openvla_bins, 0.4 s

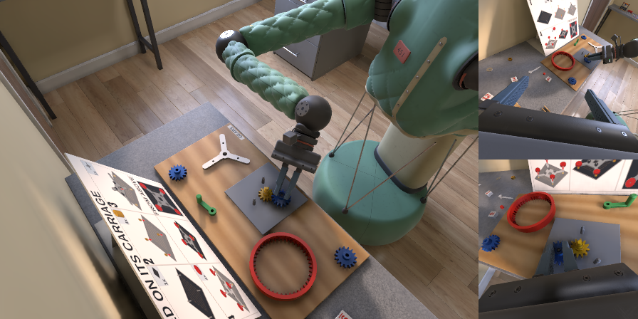R 108 83 815, -34 93 10, -89 -36 27, 17. L 380 210 470, -77 12 63, 33 -76 56, 110. Camera 757, -1 -59 -81

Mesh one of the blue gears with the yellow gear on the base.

128 131 132 128 128 128 0 128 128 128 128 128 128 255
